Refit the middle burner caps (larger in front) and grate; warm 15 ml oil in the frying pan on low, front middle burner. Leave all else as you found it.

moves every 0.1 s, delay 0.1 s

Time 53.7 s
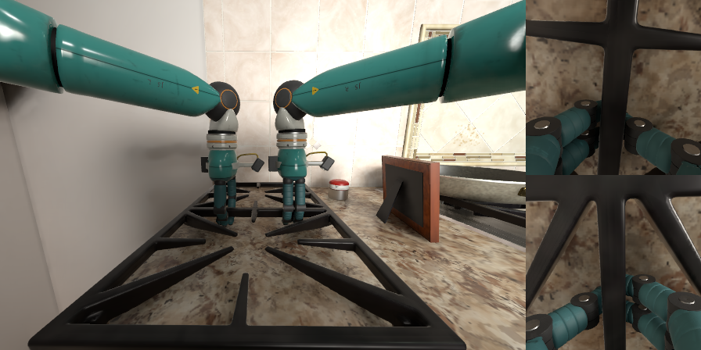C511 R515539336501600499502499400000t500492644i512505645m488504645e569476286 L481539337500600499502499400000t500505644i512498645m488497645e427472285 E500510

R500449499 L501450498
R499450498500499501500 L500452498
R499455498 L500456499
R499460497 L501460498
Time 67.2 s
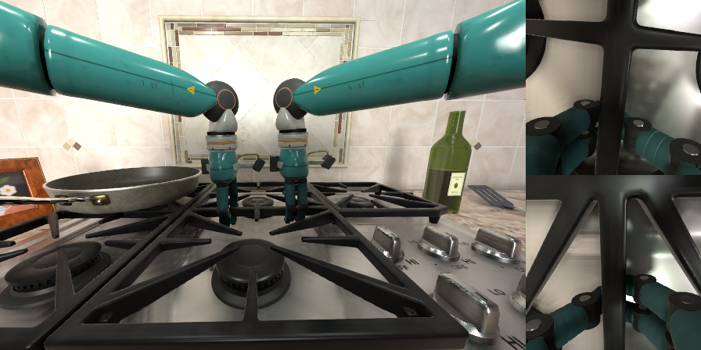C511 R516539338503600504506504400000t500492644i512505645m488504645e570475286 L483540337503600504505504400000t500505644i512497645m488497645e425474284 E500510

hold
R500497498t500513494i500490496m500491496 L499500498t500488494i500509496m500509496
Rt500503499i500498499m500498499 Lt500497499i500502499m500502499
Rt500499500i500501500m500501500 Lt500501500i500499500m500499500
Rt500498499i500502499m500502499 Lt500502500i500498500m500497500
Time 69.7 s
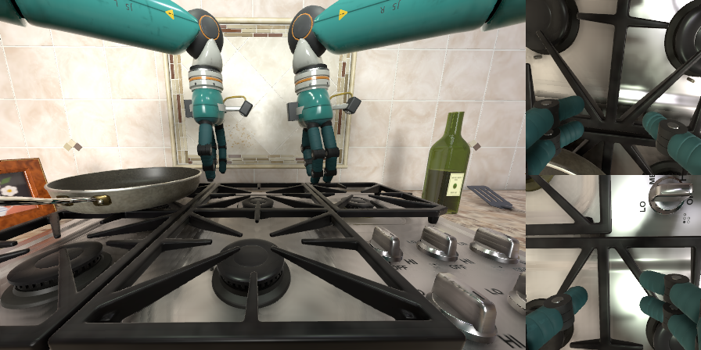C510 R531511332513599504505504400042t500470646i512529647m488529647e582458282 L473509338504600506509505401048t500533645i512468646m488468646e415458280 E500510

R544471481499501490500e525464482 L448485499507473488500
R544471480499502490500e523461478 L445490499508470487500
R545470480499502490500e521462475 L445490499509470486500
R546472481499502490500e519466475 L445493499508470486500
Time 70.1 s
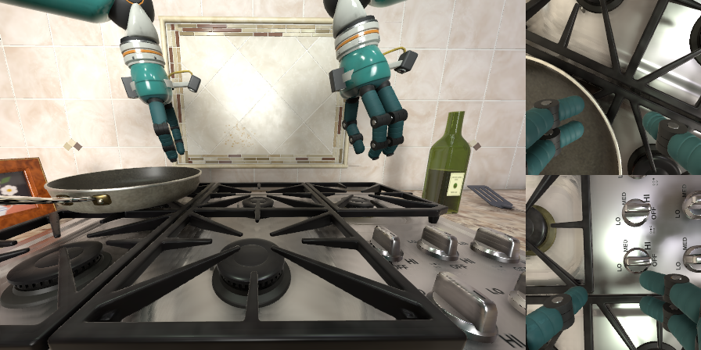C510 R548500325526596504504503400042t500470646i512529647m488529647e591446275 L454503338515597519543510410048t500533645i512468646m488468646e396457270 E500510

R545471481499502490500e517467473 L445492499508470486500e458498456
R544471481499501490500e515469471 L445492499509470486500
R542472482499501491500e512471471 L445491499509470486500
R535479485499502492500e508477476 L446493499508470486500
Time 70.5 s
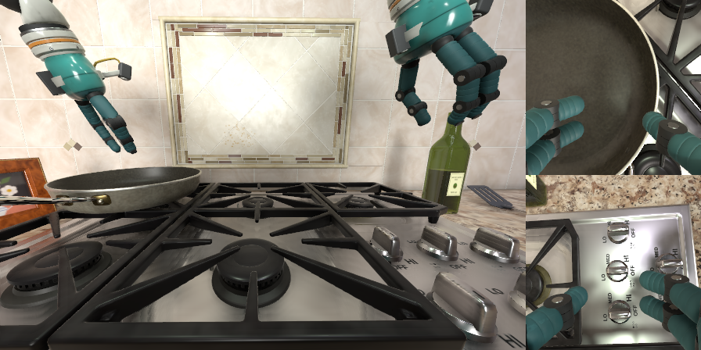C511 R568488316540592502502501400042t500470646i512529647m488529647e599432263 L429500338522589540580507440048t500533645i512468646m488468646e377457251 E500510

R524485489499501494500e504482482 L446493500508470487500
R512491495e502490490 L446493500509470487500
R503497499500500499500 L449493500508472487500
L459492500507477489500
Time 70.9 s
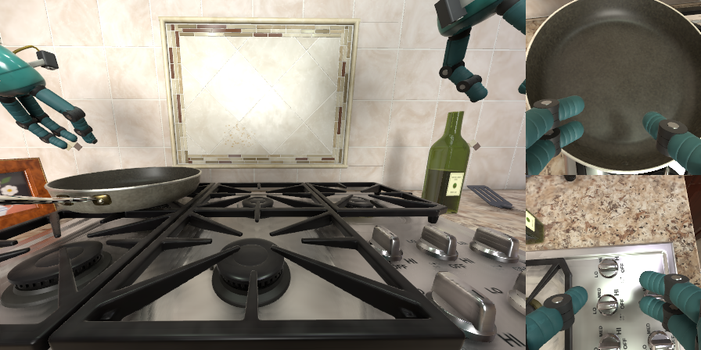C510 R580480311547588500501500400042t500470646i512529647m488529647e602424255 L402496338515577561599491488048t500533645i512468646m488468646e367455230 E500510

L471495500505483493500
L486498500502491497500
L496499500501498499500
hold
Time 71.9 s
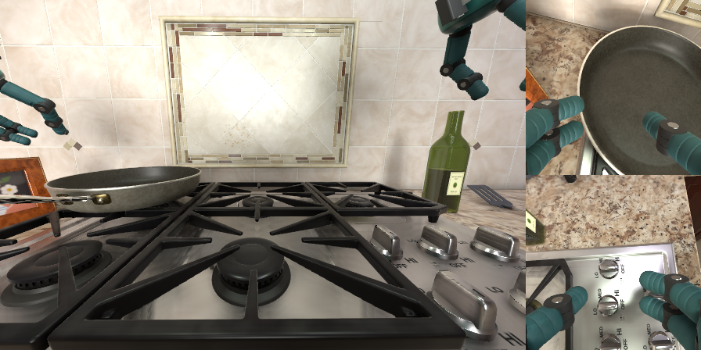C510 R580480312548588500501500400042t500470646i512529647m488529647e601424255 L392494339509572568598481507048t500533645i512468646m488468646e366454226 E500510

R500500500
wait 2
B498498500
B493493501
B486486502
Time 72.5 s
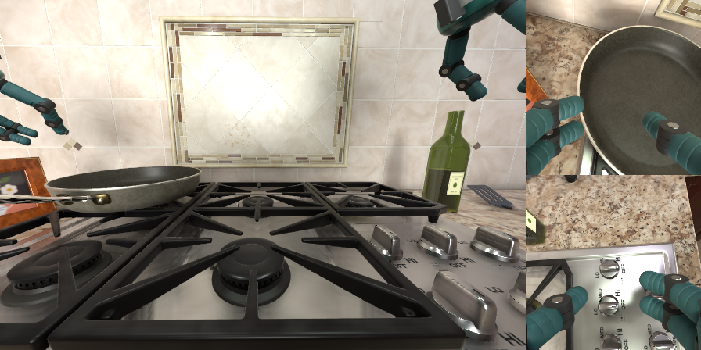C511 R580480312548588500501500400042t500470646i512529647m488529647e602424255 L392494339509572568598481507048t500533645i512468646m488468646e367454225 E500510

B479479502
B474473502
B470469503
B468467503
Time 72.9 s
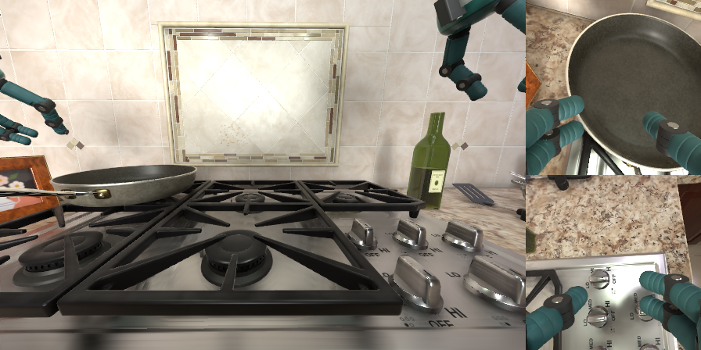C510 R580480312548588500501500400042t500470646i512529647m488529647e603424254 L392494339509572569598481507048t500533645i512468646m488468646e368454224 E500510

B468467503
B469469503
B472472503
B477476502
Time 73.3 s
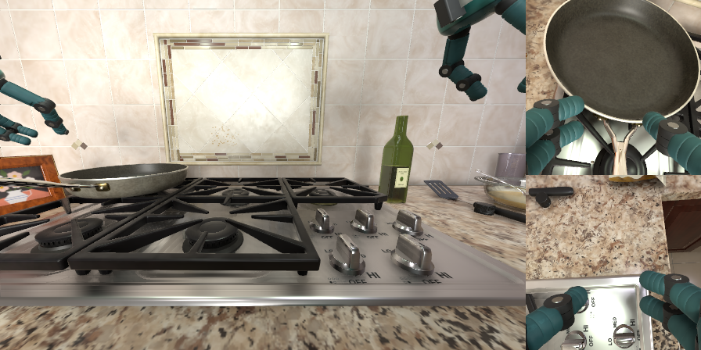C510 R580481312548588501501500400042t500470646i512529647m488529647e602424255 L392494339509572569598481507048t500533645i512468646m488468646e367454225 E500510

B482482502
B489489501
B496495501
hold
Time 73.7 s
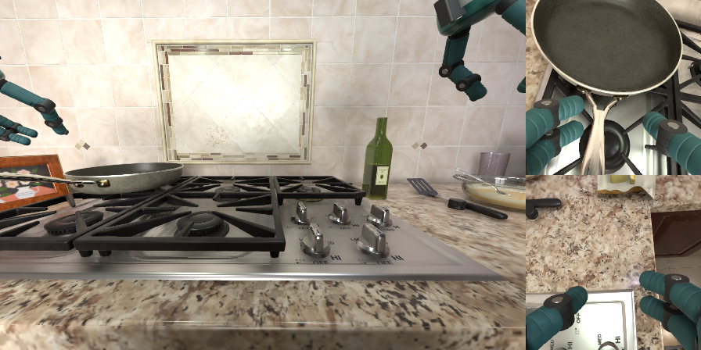C510 R580481312548588501501500400042t500470646i512529647m488529647e601424256 L392494338509572569598482507048t500533645i512468646m488468646e365454226 E500510

hold
hold
hold
hold
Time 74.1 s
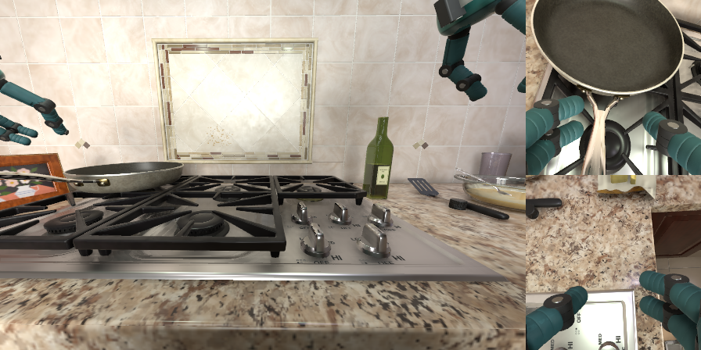C510 R580480312548588500501500400042t500470646i512529647m488529647e601424256 L392494339509572568598481507048t500533645i512468646m488468646e366454226 E500510

hold
hold
L500509501498501500500
L501518502496501500500
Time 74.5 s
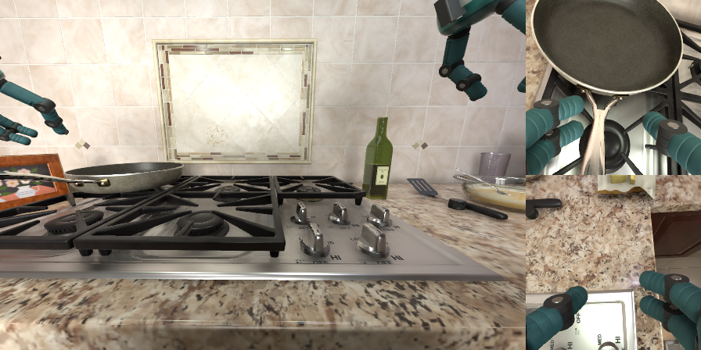C510 R580480312548588500501500400042t500470646i512529647m488529647e601424256 L392494339509572568598481507048t500533645i512468646m488468646e366454226 E500510

L501528503493501500500
L500535503492502499500
L500535503493502499500
L500531502494502500500
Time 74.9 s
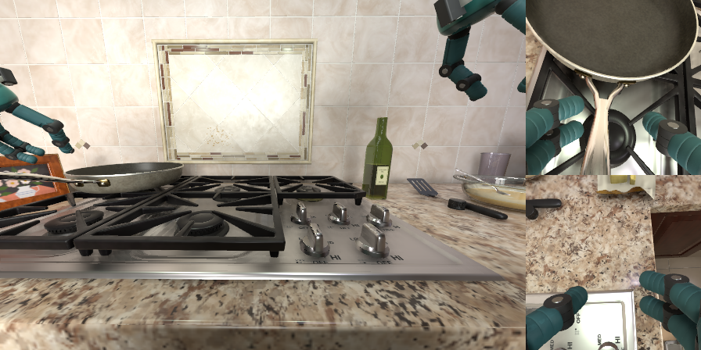C510 R580481312548588500501500400042t500470646i512529647m488529647e601424256 L392506339511578561598481506048t500533645i512468646m488468646e366458231 E500510

L501526501
L501523500499500500500
L500521500
L499521500
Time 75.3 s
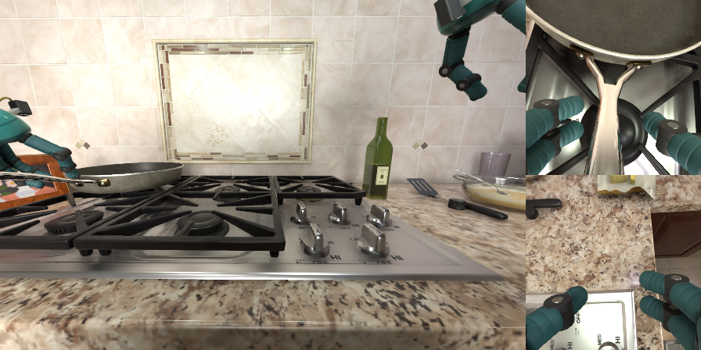C510 R580480312548588501501500400042t500470646i512529647m488529647e601424256 L392519340512581557598481506048t500533645i512468646m488468646e367462234 E500510

L500517500
L500512500
L500506500
hold
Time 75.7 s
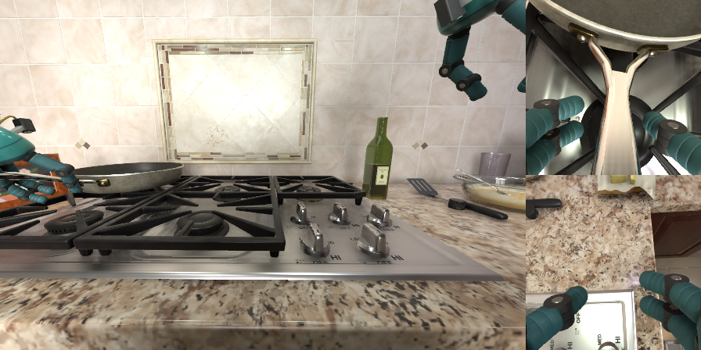C510 R580480312548588500501500400042t500470646i512529647m488529647e601424256 L392526340512581557598481506048t500533645i512468646m488468646e366464235 E500510

hold
Lt500491500i500509500m500509500
Lt500487501i500510500m500510500
Lt500478494i500516496m500516496
Lt500476489i500516495m500516495
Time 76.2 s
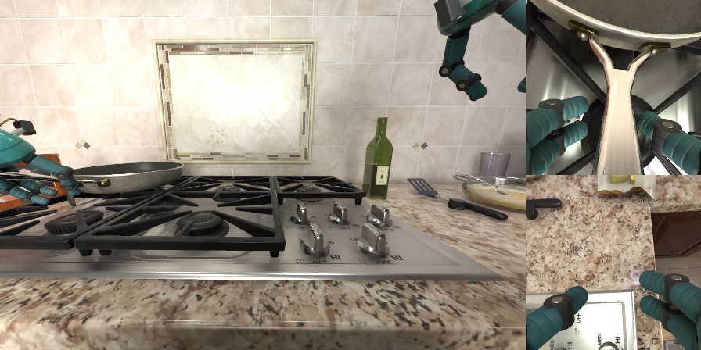C510 R580480312548588500501500400042t500470646i512529647m488529647e601424256 L392526340512581557598481506031t500524646i512476646m488475646e367464235 E500510

Lt500476488i500515495m500515495
Lt500479485i500515493m500515493
Lt500482486i500514493m500514493
Lt500484486i500514492m500514492
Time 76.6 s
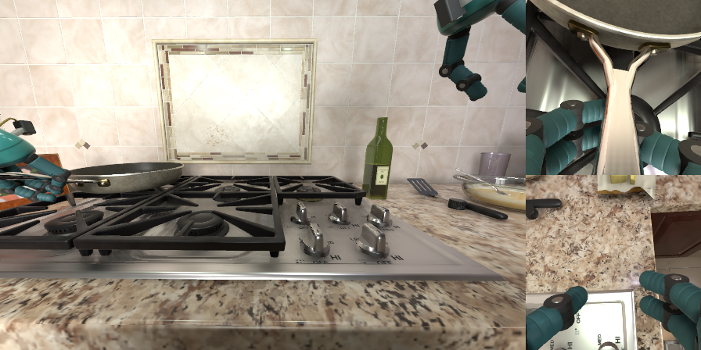C510 R580480312548588500501500400042t500470646i512529647m488529647e601424256 L392526340512581557598481506000t500498633i512492641m488491641e367464235 E500510

L500500500t500484485i500513492m500513492
Lt500485485i500513492m500513492
Lt500486482i500513491m500513491
Lt500487480i500513491m500513491
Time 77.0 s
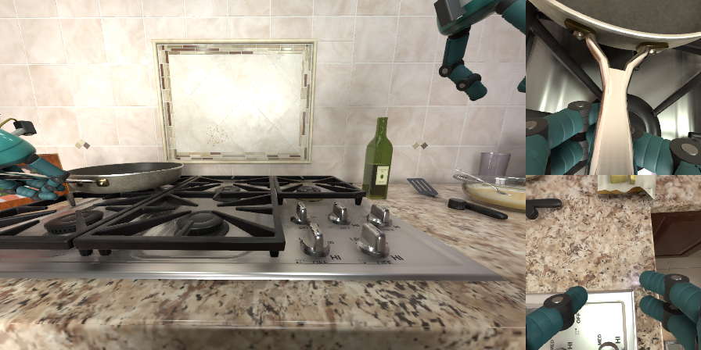C510 R580480312548588501501500400042t500470646i512529647m488529647e601424256 L392526340512581557598481506000t500488623i512498636m488498636e366464235 E500510

Lt500489480i500513491m500513491
Lt500489483i500512491m500512491
L499498500503499500500i500512491m500512491
L499495500507498500500i500512491m500512491
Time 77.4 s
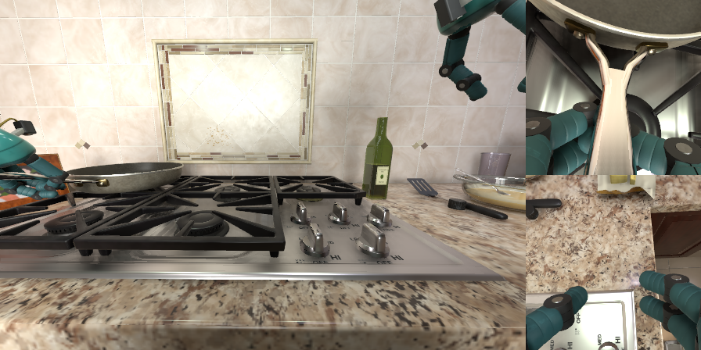C510 R580480312548588500501500400042t500470646i512529647m488529647e601424256 L392526340512581557598481506000t500486619i512502632m488502632e366464235 E500510

L500491499510498501500i500512491m500512491
L501487499511498501500m500512491
L502485499511499501500t500489485m500512491
L501481498509499500500i500512490m500511490
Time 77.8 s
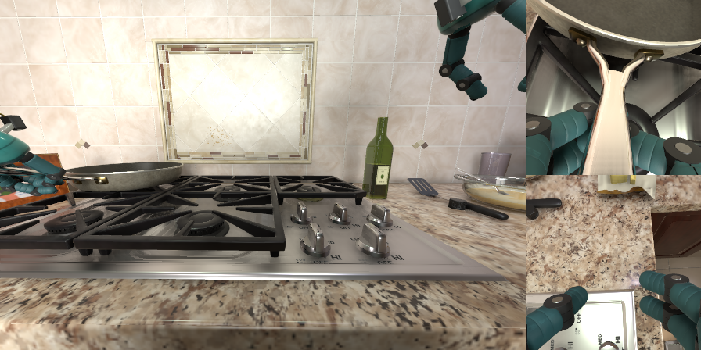C510 R580480312548588500501500400042t500470646i512529647m488529647e601424256 L392523340509573568598482506000t500486619i512502633m488503631e365462230 E500510

L500474499508499500500
L500470499508500500500
L501476493508505500500
L502484485507511500500
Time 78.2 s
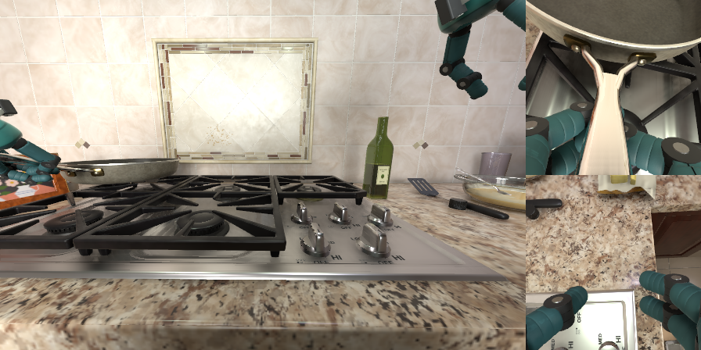C511 R580480312548588501501500400042t500470646i512529647m488529647e602423255 L393514338510572569598481506000t500484618i512499634m488502630e365459226 E500510

L502491479507515500500
L503494477508517500500
L504495478509517500500
L505496481509517499500
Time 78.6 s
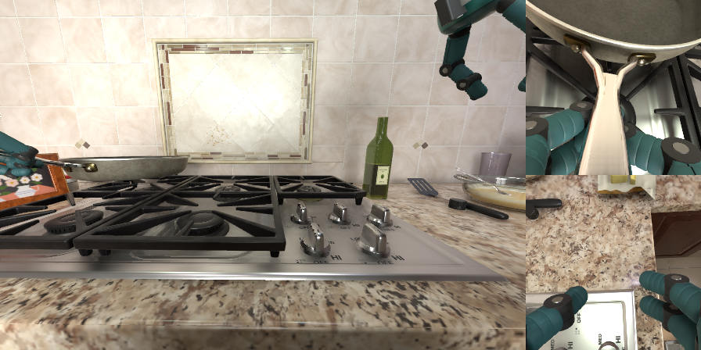C511 R580480312548588500501500400042t500470646i512529647m488529647e601423255 L395513330523573564597481487000t500484618i512499634m488502630e364456220 E500510

L507495484508517498500
L509495486508517498500
L512496488508518497500
L514495489508518496500
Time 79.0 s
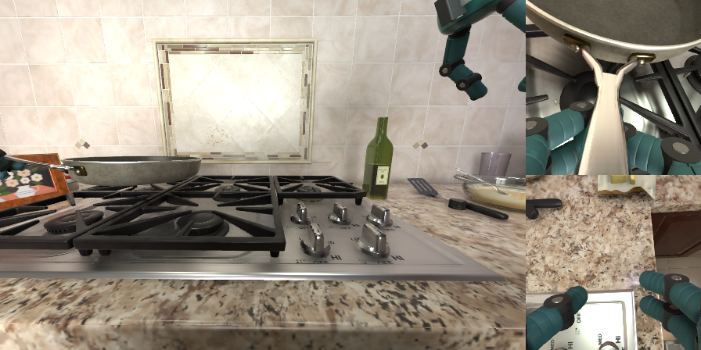C511 R580480312548588500501500400042t500470646i512529647m488529647e601424255 L396513322538573557591481463000t500484618i512499634m488502630e364454215 E500510

L515494491508518496500
L516494492507519495500
L518495494506519495500
L519496496506518495500
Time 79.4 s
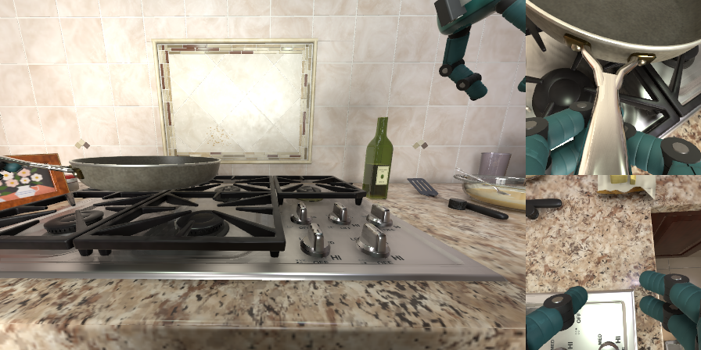C511 R580480312548588500501500400042t500470646i512529647m488529647e601424255 L401512317552573545578481440000t500484618i512499634m488502630e364455217 E500510

L520496497506518494500
L520496497506518494500
L521496499506518493500e502507514
L521498500505517493500m500511490
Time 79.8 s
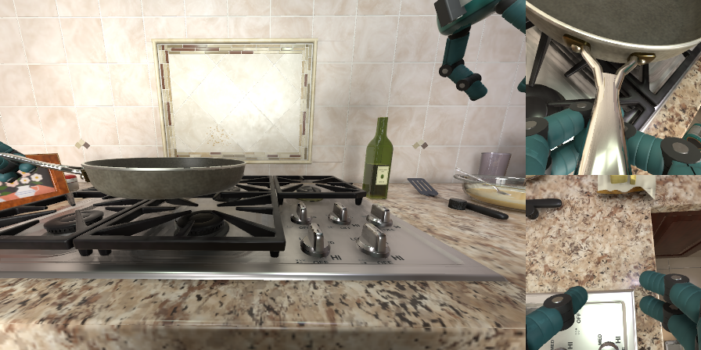C511 R580480312548588500501500400042t500470646i512529647m488529647e601424255 L411512316563573528557481420000t500484618i512499634m488502630e365460226 E500510

L518502500506513492500
L511508499505508492500
L505512499504503493500
L501514499503500494500
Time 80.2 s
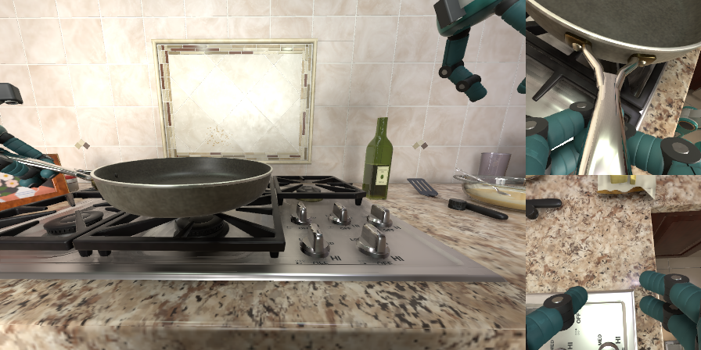C511 R580481312548588500501500400042t500470646i512529647m488529647e601424255 L417515316568572518543482411000t500484617i512499634m488502629e366462231 E500510

L501513499502500495500
L502509499501501498500
L502507500500502501500
L501509499497502504500
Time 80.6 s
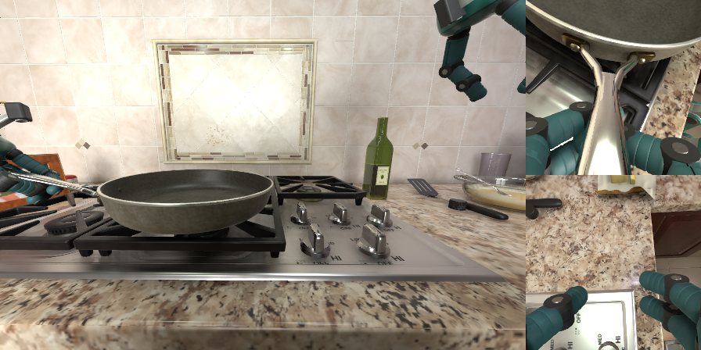C511 R580481312548588501501500400042t500470646i512529647m488529647e601424255 L417522316565574516543483411000t500484617i512500633m488502629e366465234 E500510

L500509499497502505500
L501509500496502508500
hold
hold
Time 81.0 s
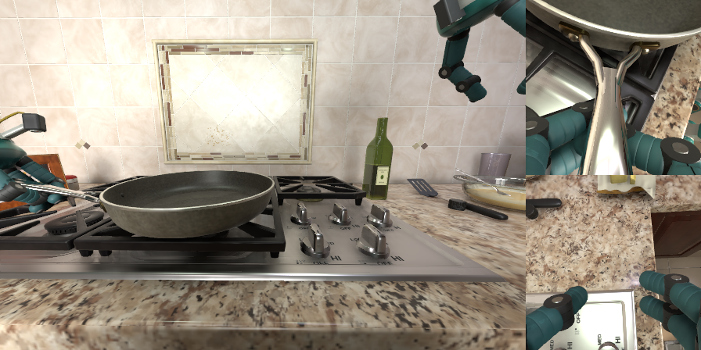C510 R580481312548588500501500400042t500470646i512529647m488529647e601424256 L417526316558581511542482411000t500484617i512502631m488502629e367465237 E500510

L499500499
Li500512491
R500499501501499500500t500496500i500504500m500504500 Lt500503507i500491510m500494509
R503501509503493498500t500487500i500512500m500512500 Lt500538527i500470516m500476516
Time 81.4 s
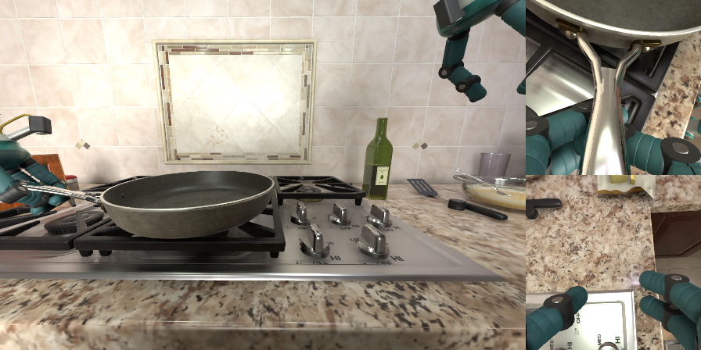C510 R580481312548588501501500400042t500470646i512529647m488529647e601424256 L417526316557581510542482411000t500484617i512502631m488502629e367466237 E500510

R506504518505486495500t500480500i500520500m500520500 Lt500546527i500466514m500471514
R509507527507478492500t500480500i500520500m500520500 Lt500557524i500464507m500466510
R511509534509472490500 Lt500543508i500468502m500468505
R512510537510470490500 Lt500537502i500468500m500463502
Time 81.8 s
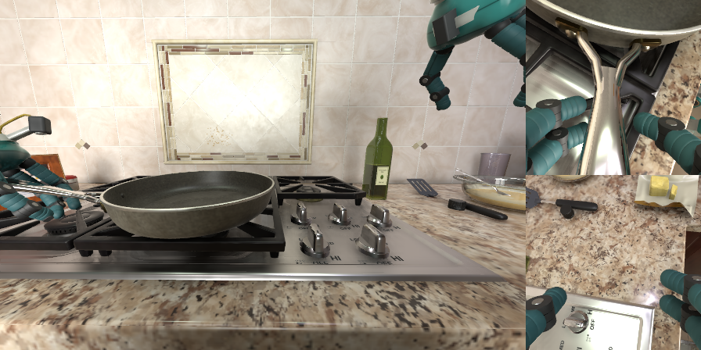C510 R583483322552583521527507404082t500450646i512549647m488549647e603425256 L417526316557581510542482411047t500532645i512466646m488471645e367465237 E500510

R512510537511470490500 L500498500t500531500i500471500m500468501
R513510537511469490500 L501492500t500524500i500480500m500474500
R514510538511469490500e521513489 L501484500
R514510538511469490500 L500476499t500506500i500492500m500490499
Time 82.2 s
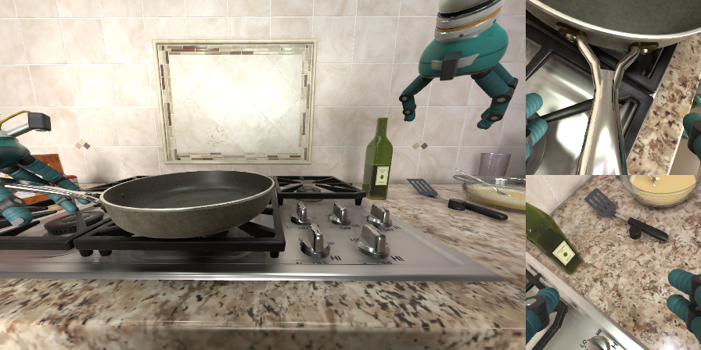C510 R589488342544567560572514432089t500446646i512553647m488553647e612431252 L417522316557581510542482411123t500571646i512431647m488431647e367464237 E500510

R514510538511469490500 L500471499t500505499
R515509538511469490500 L501467501t500503499
R515511539511469490500 L502469501i500499500e503489502
R515512538511469490500 L504467503501499499500e503488501
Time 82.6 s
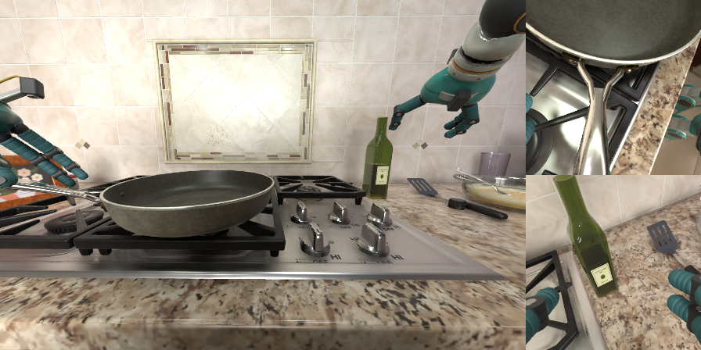C510 R593492357522553582594510468089t500446646i512553647m488553647e618437250 L418511316557581510542482411126t500575646i512426647m488426647e367461236 E500510

R514514534510471490500 L507464506502499498500
R510522522506481494500e509528505 L512461510505498497500
R505527512503491498500e508530506 L518456514508496495500
R503524505e507526504 L520454515509495495500
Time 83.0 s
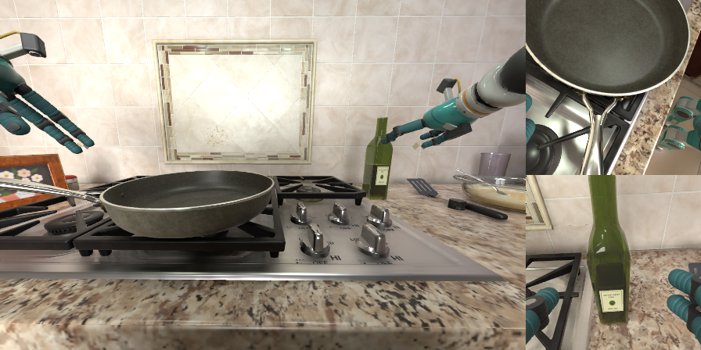C510 R597501370497542591600500504089t500446646i512553647m488553647e623451251 L423492320560578518545486412126t500576645i512426647m488426647e369456237 E500510

R501519501e505521502 L521453516510495495500
R500511500 L522454517510495494500
R500502500 L522454517510495494500
L521461517509495494500
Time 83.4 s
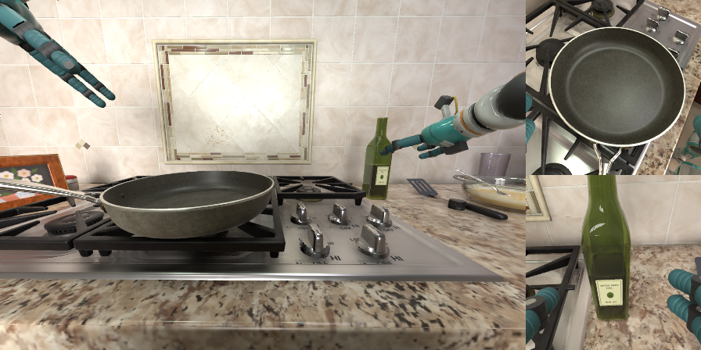C510 R597507370496541591600500504089t500446646i512553647m488553647e624456251 L431474327564570532550494413126t500576645i512426647m488426647e371454239 E500510

L518466515509496495500
L513488510506497497500
L506510505
L501520501
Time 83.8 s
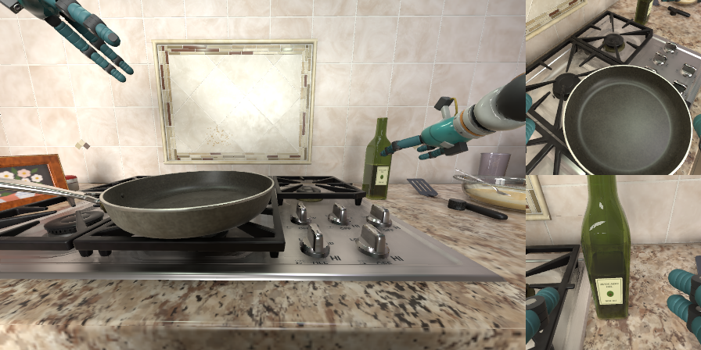C510 R597507370496541591600501504089t500446646i512553647m488553647e624456251 L438464333565563542554500416126t500576645i512426647m488426647e373452243 E500510

L499518500
L499511500
hold
hold
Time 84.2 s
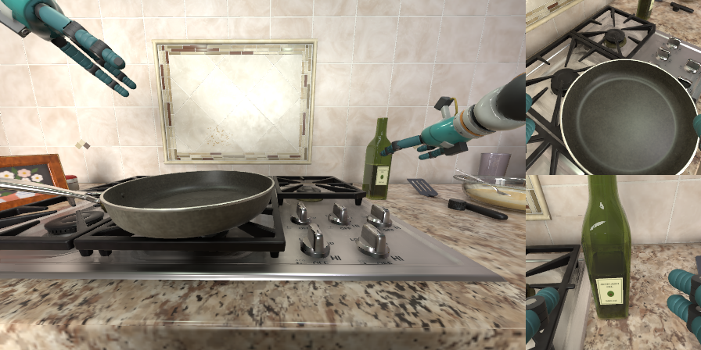C510 R597507370496541591600501504089t500446646i512553647m488553647e625456251 L438471333566562542554500416126t500576645i512426647m488426647e372454241 E500510

hold
R499504507t500506500i500496500m500496500
R497509515t500507500e495514512
R496514522i500496500m500495500e492522518
R496517526t500502500i500496500m500495500e487521522
